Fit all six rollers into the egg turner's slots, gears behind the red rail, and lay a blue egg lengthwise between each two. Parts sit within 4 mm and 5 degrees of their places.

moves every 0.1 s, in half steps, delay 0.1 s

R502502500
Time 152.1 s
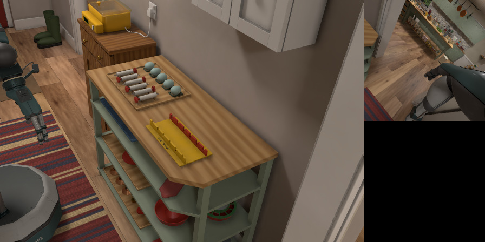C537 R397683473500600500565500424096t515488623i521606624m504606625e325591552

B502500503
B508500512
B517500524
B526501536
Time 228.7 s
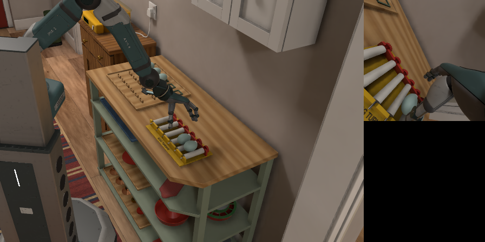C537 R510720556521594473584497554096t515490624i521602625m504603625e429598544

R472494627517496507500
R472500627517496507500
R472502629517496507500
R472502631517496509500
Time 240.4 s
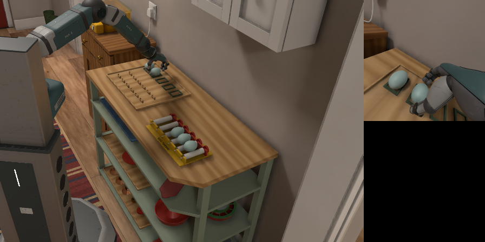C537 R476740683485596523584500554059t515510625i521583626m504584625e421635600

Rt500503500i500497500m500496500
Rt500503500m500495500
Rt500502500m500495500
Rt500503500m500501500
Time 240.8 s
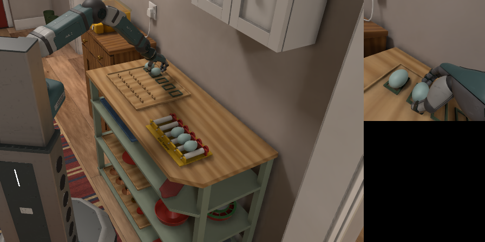C537 R476740683485596523584500554054t515512625i521581626m504581625e421635600

Rt501507499i500496499m500500499
hold
R502500500t501508499i500494500m500498500
R502494500t500507499i500493500m500497500
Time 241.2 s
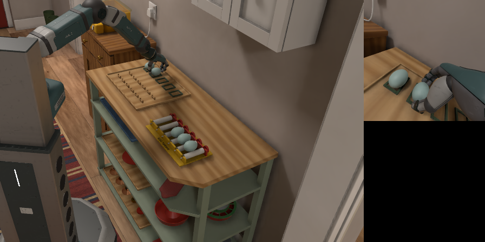C537 R476740683485596523584500554052t515514624i521581625m504582624e421635600

R500478500
R501458496t500507499
R504430474498500498500
R510410449497498495500
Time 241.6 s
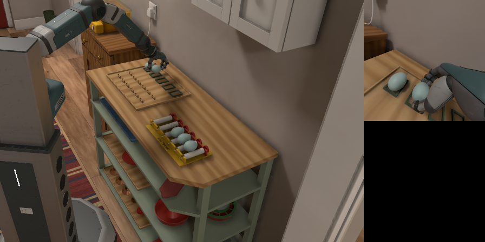C537 R477733683486596523584500554051t515514624i521580626m504581625e419627597

R515424413493496491500
R522454386490496488500
R524478372488496488500
R524492368485496490500
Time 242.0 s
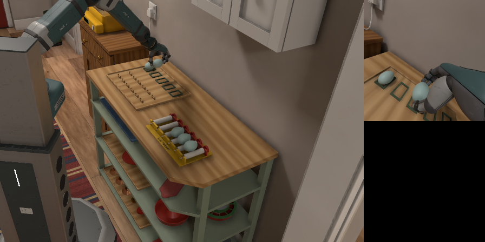C537 R481719663493598518583496556051t515514624i521580626m504581625e418610585

R527500365485498490500
R529502365485498490500
R527504365485500490500
R527504365483500489500
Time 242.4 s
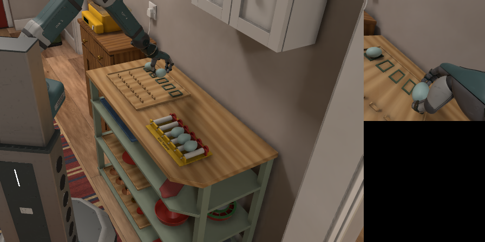C537 R487718630502600506582495557051t515514624i521580626m504581625e419601573

R527504363483502491500
R529502363483502491500
R529502365483504491500
R529504365483504493500
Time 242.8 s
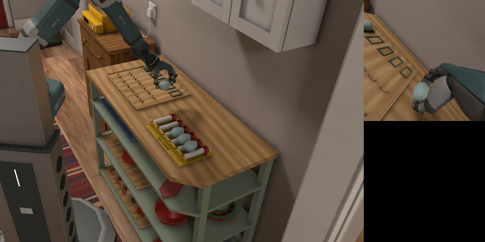C537 R492718601509599495582496556051t515514624i521580626m504581625e421596561

R529504363483504493500
R529506365483506493500
R528512373484506496500
R524522384484506496500
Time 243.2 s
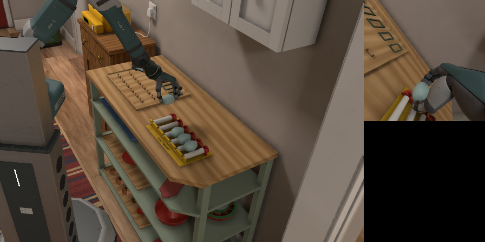C537 R497719577512598484584498554051t515514624i521580626m504581625e423595551

R519532414488504498500
R512540445492502499500
R506534473
R502520488
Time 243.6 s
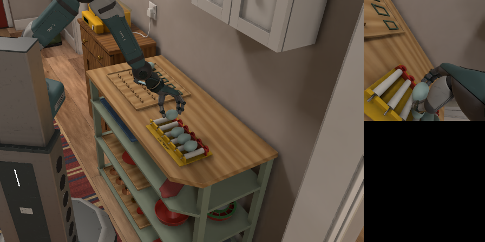C537 R500726561513596477586501552051t515514624i521580626m504581625e428599547

R501510496
hold
Rt502508500i499494499
hold
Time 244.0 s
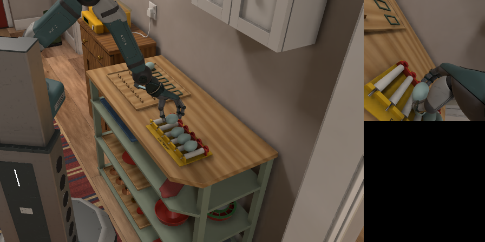C537 R500727560513596476586501552051t515514624i521580626m504581625e429599547

hold
R498508500
R498518500
R500526500t499508499
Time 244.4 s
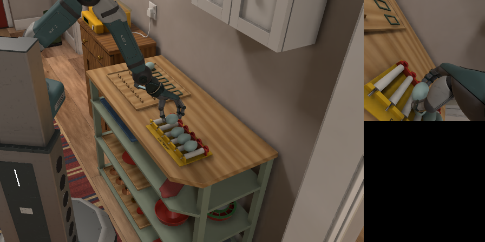C537 R500729560513596476586501552051t516514625i521580625m504580625e430600547

R500530500
R500528500
R500524500
R500516500
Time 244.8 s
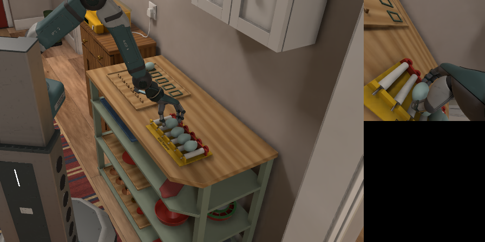C537 R500734560513596476586501552051t515514624i521580625m504580625e434604547

R498510500
hold
R500502500
hold
